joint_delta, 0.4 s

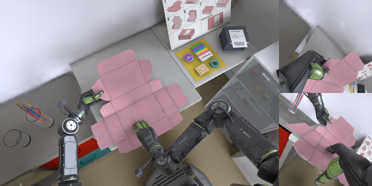R joints 61 10 -98 111 5 -99 99, 425 52 -4, 31 0 -95, 95 1 31, 96, tips 15 -12 123, 21 106 124, 4 109 125, -13 107 122, -28 104 102. L joints 61 33 -63 57 115 -37 52, 680 122 96, 8 -98 -15, -83 -15 53, 0, tips 15 -42 123, 21 -55 124, 5 -53 125, -13 -51 122, -28 -53 109. Torso joints 386. Base. Camera 286 116 903, 34 -17 -92, -49 -87 -2

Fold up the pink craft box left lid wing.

R498504505493518514494493t500500500i500498501m501490503r500500500l500500500 L490532542558498452342500t503479491i499514494m500508496r501504498l500500500 B500500500
